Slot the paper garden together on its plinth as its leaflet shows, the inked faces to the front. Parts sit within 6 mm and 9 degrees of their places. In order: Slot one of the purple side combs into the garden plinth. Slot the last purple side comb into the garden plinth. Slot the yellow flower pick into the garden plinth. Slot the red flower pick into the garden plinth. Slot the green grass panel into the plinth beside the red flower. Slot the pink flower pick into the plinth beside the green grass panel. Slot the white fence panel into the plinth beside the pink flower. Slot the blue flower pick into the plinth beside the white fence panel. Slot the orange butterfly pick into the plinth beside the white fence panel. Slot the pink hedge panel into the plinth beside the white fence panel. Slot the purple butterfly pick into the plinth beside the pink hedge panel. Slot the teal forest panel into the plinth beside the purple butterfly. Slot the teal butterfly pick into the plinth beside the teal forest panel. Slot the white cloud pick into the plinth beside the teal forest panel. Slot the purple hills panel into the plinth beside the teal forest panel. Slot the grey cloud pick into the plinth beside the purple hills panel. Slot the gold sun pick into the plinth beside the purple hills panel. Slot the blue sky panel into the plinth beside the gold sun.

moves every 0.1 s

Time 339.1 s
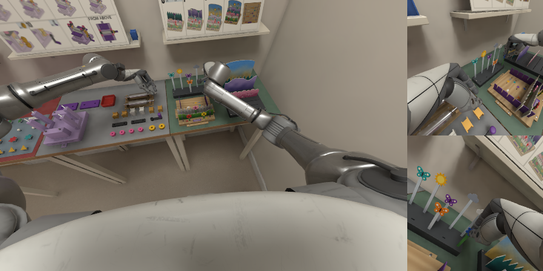C560 R506630423494594534482465592000t518545633i518555635m507547573r489543565e574611320 L437622391549585480476491403003t516463634i517435636m507453580r489457571e366562298

R501491499t505540477m500500497r500501497
R501487499t505539477m500500497r500501497
R501482499t505539477m500501497r500501498
R500473496t505539477
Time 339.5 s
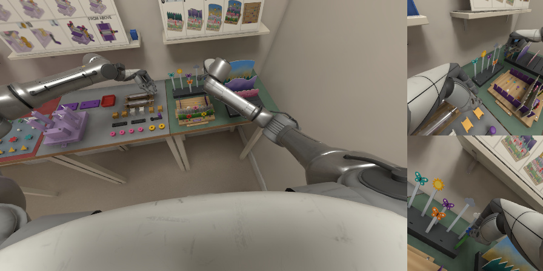C560 R506625423494594534482465592000t518545633i518556636m507548569r489545561e575610321 L437622391549585480476491403003t516463634i517435636m507453580r489457571e366562298

R499467490499500500500t505539477r500502499
R497469474498500500500t505539477
R494476459496501499500t505539477
R492484450495501499500t505539477e500505495
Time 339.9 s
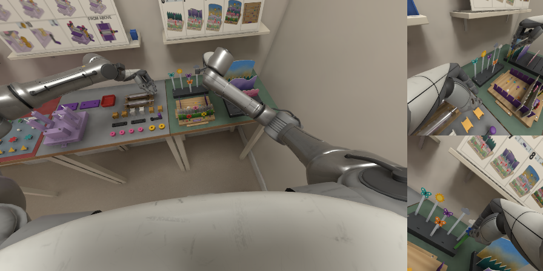C560 R505613412494595532483468593000t518545633i518556636m507548568r489547560e576609322 L437622390550584480476491403003t516463634i517435636m507453580r489457571e366562298

R491491449495501499500t505539477i510457471e498507494
R491508455495501499500t505539477e496513489
R491522462496501499500t505539477e495517485
R496523471497501499500t505539477
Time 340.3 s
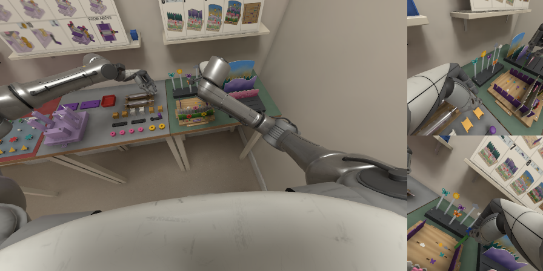C560 R501615394495596527484473595000t518545633i518556636m507548568r489547560e575614317 L437622391550584480476491403003t516463634i517435636m507453580r489457571e366563298

R501516478t505538477
R502508488t505538477
R502502495t505538477
Rt505538477
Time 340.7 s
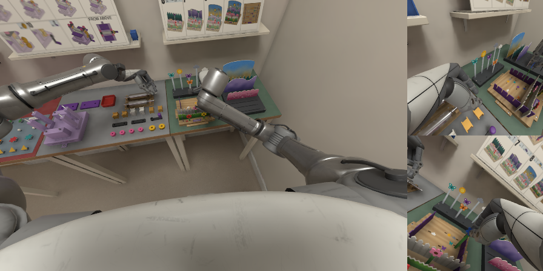C560 R501620388496597525484474595000t518545633i518556636m507548568r489547560e576618313 L437622391549585480476491403003t516463634i517435636m507453580r489457571e366563298

Rt505538478
Rt505538478
Rt505538478
R501500497t505538478
R503504489502500500500t505538478
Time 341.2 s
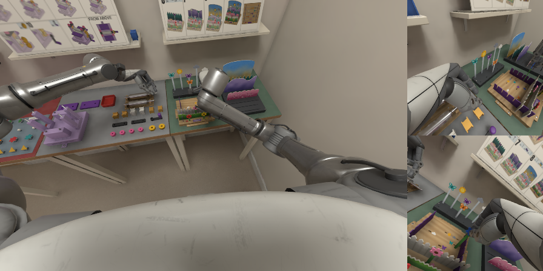C560 R501620388496597525484475595000t518545633i518556636m507548568r489547560e576618313 L437622391549585480476491403003t516463634i517435636m507453580r489457571e366563298

R505509481504500500500t505538478
R505513482504500500500t505538478
R504514488t505538478
R502510494501500500500t505538478
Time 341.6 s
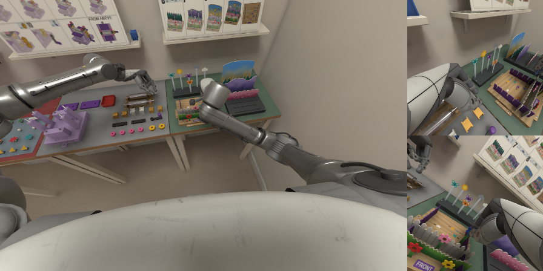C560 R502625382496595530484470594000t518545633i518556636m507548568r489547560e579623307 L437622391549585480476491403003t516463634i517435636m507453580r489457571e366563298

Rt505538478
Rt505538478
Rt505538478
Rt505538478
Rt505538478
Rt505538478
